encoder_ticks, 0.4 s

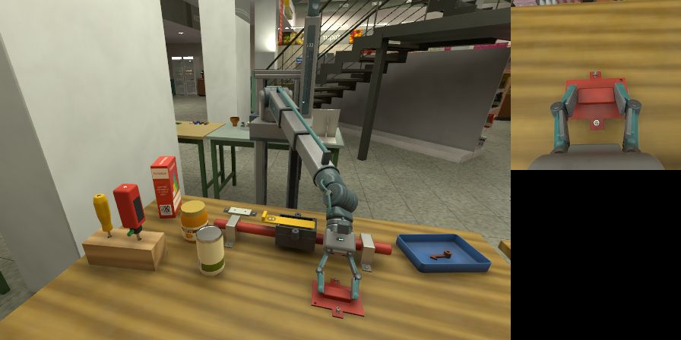R joints -22 78 213 215 -34 -32 -137, 1040 322 22, 80 0 -60, 0 -100 0, 60. Torso joints 700. Base. Camera 1471 239 485, -89 -23 -39, -24 97 0
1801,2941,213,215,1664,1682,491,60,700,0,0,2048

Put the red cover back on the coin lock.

1801,2943,213,215,1665,1681,489,49,700,0,0,2048
